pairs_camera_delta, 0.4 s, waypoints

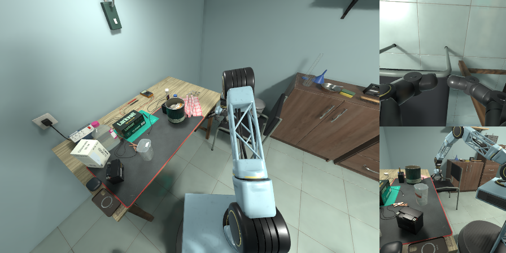R 280 -46 1173, 1 67 74, -83 -41 37, 14, tips 0 -20 158, 30 123 159, 0 17 160, -30 123 158. Base. Head 2 48. Camera 1500, 0 -67 -74

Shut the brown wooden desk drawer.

position x=-7 y=-4 z=+2 rotation rx=+0.4 ry=+0.0 rz=+0.7 grip=+1 thumb thumb_x=+0 thumb_y=-1 thumb_z=+0 index index_x=+0 index_y=+12 index_z=-14 middle middle_x=+0 middle_y=+0 middle_z=+0 ring ring_x=+0 ring_y=+6 ring_z=-7 | base forward=+0 left=+0 turn_left=+0.0 | head pan=+0.1 tilt=+0.0
